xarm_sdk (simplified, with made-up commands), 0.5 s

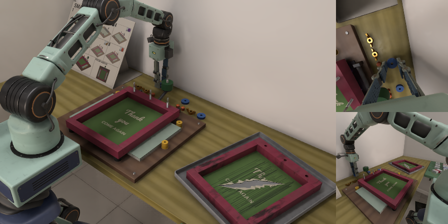R 683 64 854, 1 0 -100, 100 -1 1, 33. Base. Camera -387 -781 1621, 66 49 -56, 62 -79 3
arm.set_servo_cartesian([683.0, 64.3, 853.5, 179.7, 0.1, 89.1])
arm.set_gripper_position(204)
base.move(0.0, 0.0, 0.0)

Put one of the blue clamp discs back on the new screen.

arm.set_servo_cartesian([640.7, 68.7, 950.0, 179.7, 0.1, 89.1])
arm.set_gripper_position(144)
